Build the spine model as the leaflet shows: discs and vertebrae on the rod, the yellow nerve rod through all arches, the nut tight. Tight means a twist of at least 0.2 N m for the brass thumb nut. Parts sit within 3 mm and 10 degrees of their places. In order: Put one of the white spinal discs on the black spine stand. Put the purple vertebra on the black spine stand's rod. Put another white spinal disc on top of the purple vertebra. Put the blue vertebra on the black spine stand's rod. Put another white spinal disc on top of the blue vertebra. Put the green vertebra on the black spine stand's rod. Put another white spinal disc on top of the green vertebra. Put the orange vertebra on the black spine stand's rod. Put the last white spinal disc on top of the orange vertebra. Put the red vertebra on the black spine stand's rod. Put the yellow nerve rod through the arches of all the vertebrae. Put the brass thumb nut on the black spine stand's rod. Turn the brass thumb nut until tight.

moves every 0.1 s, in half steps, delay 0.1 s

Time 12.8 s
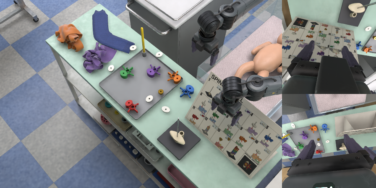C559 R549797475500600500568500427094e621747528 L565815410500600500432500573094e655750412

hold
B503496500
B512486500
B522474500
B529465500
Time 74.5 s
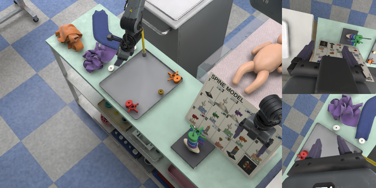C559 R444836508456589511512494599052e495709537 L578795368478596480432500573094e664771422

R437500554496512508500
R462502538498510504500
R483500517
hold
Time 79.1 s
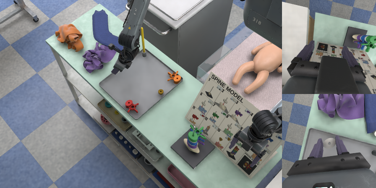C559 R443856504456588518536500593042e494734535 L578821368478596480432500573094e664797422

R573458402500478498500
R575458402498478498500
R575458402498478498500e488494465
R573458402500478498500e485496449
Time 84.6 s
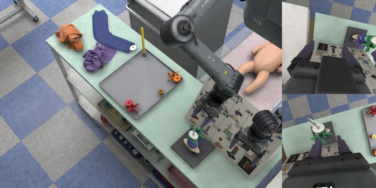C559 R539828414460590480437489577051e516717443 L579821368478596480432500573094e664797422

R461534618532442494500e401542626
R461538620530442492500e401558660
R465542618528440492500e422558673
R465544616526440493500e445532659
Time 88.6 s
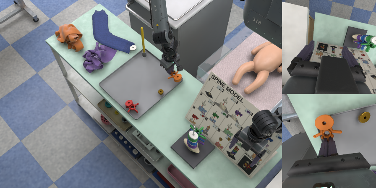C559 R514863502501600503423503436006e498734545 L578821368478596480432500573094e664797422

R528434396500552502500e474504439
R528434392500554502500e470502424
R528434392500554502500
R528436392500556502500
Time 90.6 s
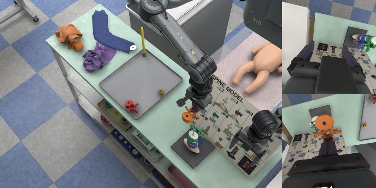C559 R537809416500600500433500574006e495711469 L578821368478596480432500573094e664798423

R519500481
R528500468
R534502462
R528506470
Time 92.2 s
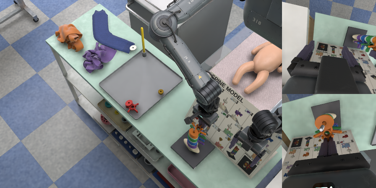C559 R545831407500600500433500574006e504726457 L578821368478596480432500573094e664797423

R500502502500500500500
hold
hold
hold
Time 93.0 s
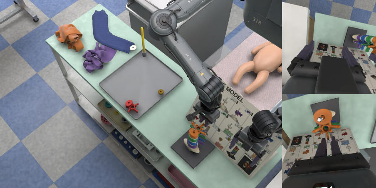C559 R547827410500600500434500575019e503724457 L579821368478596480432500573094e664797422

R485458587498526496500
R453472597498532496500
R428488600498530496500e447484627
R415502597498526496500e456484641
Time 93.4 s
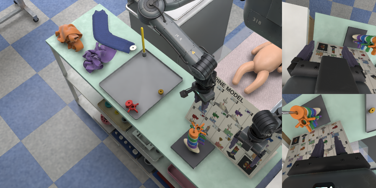C559 R542819429502600497450503587043e493720474 L578821368478596480432500573094e664797423

R409508593498524496500
R407514591498522496500
R407518589500522496500
R407520589500520498500
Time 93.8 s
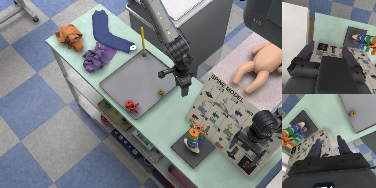C559 R519822452504600495469506595053e487718514 L578821368478596480432500573094e663797423

R407524587498520498500
R407526589498520498500e528494611
R409526589500520498500
R409528589500520496500
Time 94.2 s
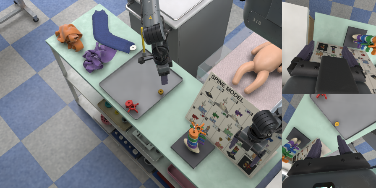C559 R501826470505600493482508598053e491718534 L579821368478596480432500573094e663798423

R413532591498520496500
R415534593498520498500
R419536595500520498500
R423536597500522496500
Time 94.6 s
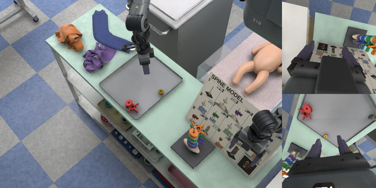C559 R482833490506599491498509600053e498719550 L579821368478596480432500573094e663798423

R427540598498522496500
R432544602500522498500
R442546605500524496500
R452548609500526496500
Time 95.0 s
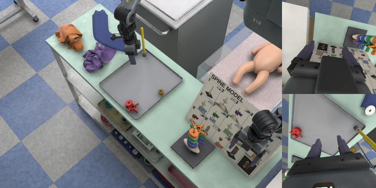C559 R466843512508599489515509598053e501721555 L578821368478596480432500573094e663798423

R464552612500526496500
R478554613500528496500
R498556612500528494500
R516554605500526494500
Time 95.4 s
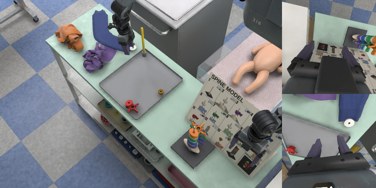C559 R460854537510599487535509593053e501725554 L578821368478596480432500573094e663798423

R521540581500520496500
R519526551500514498500
R511514523500508500500
R505506510
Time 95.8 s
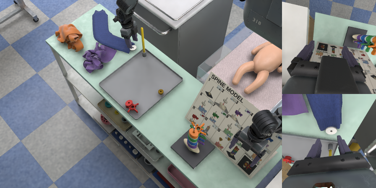C559 R464862553511598485548508587053e503731554 L578821368478596480432500573094e663798423

hold
hold
hold
R502510504500504500500
R502524506500508500500
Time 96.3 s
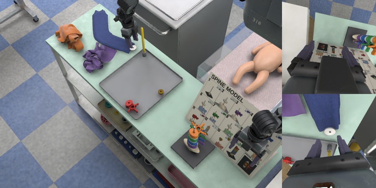C559 R464863553511598485548508587053e503731554 L578821368478596480432500573094e663798423

R504534506500506500500
R502538502
R500534502500502500500
R500526500500502500474
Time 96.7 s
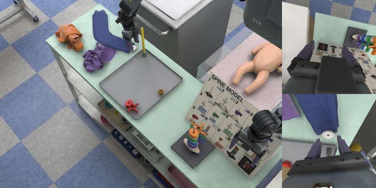C559 R465869554511598485552508585053e503737551 L579821368479596480432500573094e663798423

R500518500
R500512500
hold
hold
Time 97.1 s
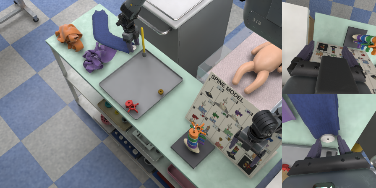C559 R465874554511598485552508585053e503742549 L578821368478596480432500573094e663798423

hold
hold
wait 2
R502496498
R504490496
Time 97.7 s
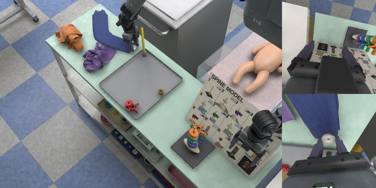C559 R465874554510598485552508585042e503742549 L578821368478596480432500573094e663798423

R504480492
R503474488
R501474488
R502480492
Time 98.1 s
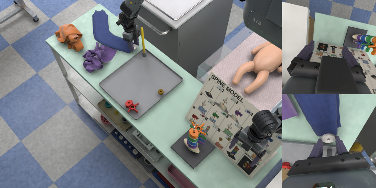C559 R465870552510598485552508585042e503737552 L578821368478596480432500573094e663798423

R500488496
hold
hold
hold
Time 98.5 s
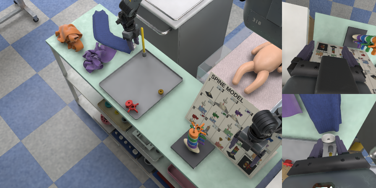C559 R465867551510598485552508585042e503734553 L578821368478596480432500573094e663798423

hold
R494488494500502500500
R487472483500508500500
R476452461500520500500
R469438440500532500500
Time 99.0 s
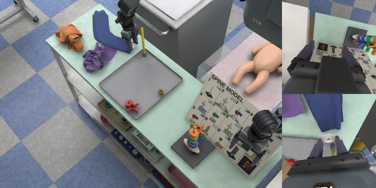C559 R463861547509598484559508581042e503730555 L579821368478596480432500573094e663798423

R473432417502540500500
R486432403502542498500
R504434394500540498500
R518438393498538498500
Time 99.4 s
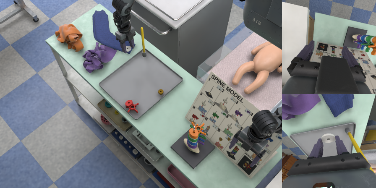C559 R459848530505598483578507562042e504724558 L578821368478596480432500573094e663798423

R532444394498536498500
R540448394498534498500
R548450393498534500500
R552452395498532498500
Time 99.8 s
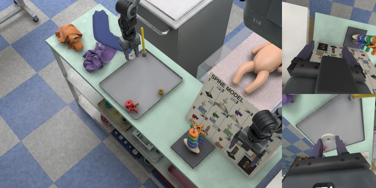C559 R466835506500598481592507538042e506720561 L578821368478596480432500573094e663798423

R556456395498530498500
R558460397498528498500e478500473
R562462396498528498500e472502462
R564462396498528498500
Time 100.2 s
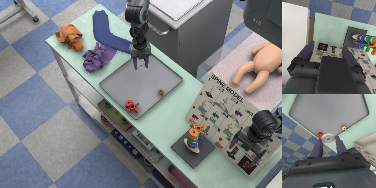C559 R481825480496598480599507514042e502720556 L578821368478596480432500573094e664797422

R566464398498526498500
R566466398496526498500
R566470396496528498500
R568472396498528498500e458512396
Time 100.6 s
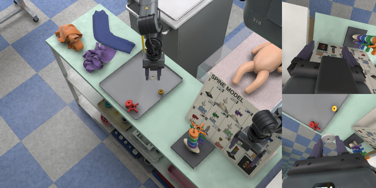C559 R493818461493598479600506496042e496722546 L578821368479596480432500573094e664797422

R568472396498528498500e461508384
R566474396496528498500e471510377
R566478394496528498500e480514369
R566480392496528498500e490506360
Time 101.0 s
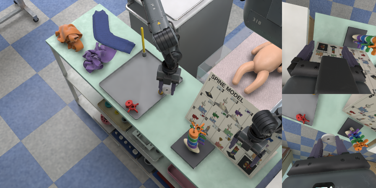C559 R508812438490597479597505475042e488725521 L578821368479596480432500573094e664797422

R562482390494530498500e504488354
R558486391494532498500e514478357
R552492393494534496500e526472364
R542498399494532496500e535486384
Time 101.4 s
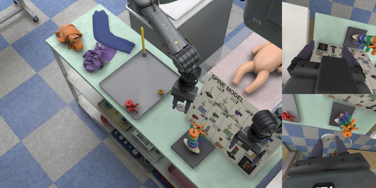C559 R522809414486596477588502453042e489723490 L578821368479596480432500573094e664797422

R526498424494524498500e530496422
R515500453496516498500
R507502478498508500500
R501500490498504500500
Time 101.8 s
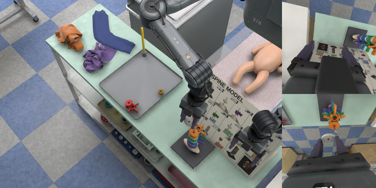C559 R527809399483596477579499439042e495722470 L578821368479596480432500573094e664797422

hold
R500500500
hold
hold
hold
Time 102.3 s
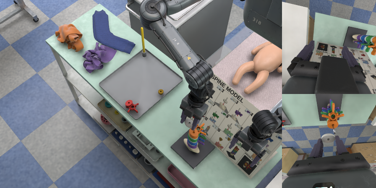C559 R527809398483596476579499438042e496722470 L579821368478596480432500573094e664797423

R510502495
R520502491
R523504487
R523506489
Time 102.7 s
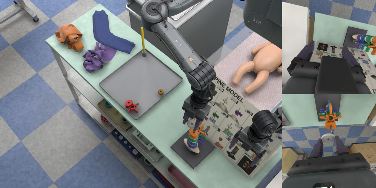C559 R530809396483596476579499438042e497722467 L579821368479596480432500573094e664797423

R516512493
R504518498
R500530500
R500544500
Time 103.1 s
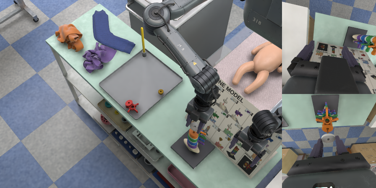C559 R532814396483596477579499438042e499725465 L578821368478596480432500573094e664797423

R500552500
R500550500
R500534500
R500516500500500500514
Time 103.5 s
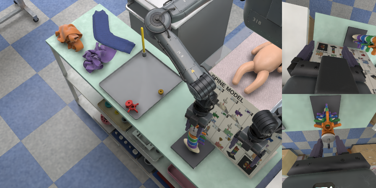C559 R532823396483596477579499438042e500731465 L579821368479596480432500573094e664797423

R500506500500500500509
hold
hold
hold
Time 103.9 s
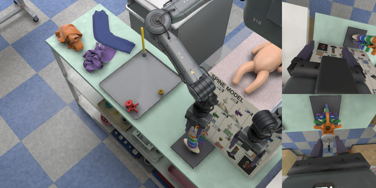C559 R532824396483596476579499438046e500732465 L578821368478596480432500573094e664797423

hold
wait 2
R500484500e498482496
R498466500
R496444500500498500500
